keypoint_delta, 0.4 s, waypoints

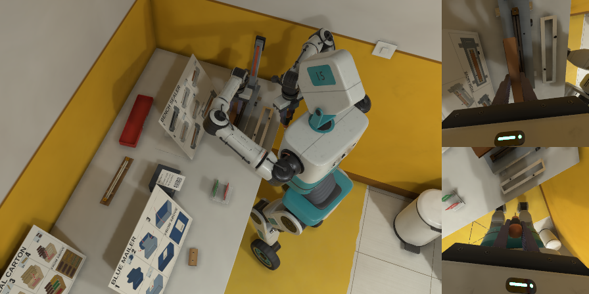R 344 1490 1003, 10 100 -3, 82 -6 57, 29. L 134 1650 1158, 0 100 1, 95 0 -33, 27. Base. Camera 1788, 3 87 50, 100 -4 0

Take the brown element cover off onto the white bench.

R500500500524498516477501484 L422512418497499499505499495 B500500500
